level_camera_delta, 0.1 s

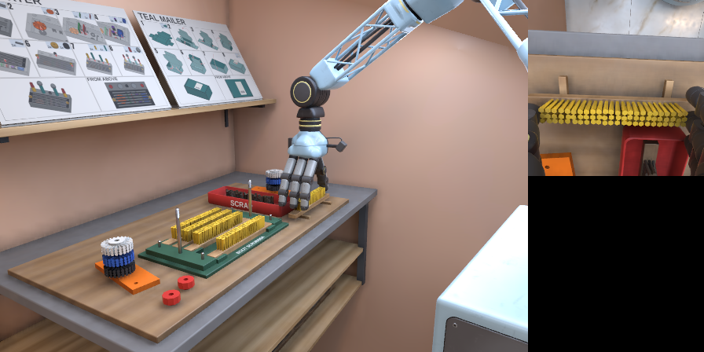R 119 315 1078, -1 100 -2, -54 -2 -84, 152, tips 0 -97 174, 30 87 178, 0 90 178, -30 97 175. Camera 376, -1 24 97, 100 2 0

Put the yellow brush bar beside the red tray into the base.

R501502501501500498491t500514505i500491502m500489502r500490504
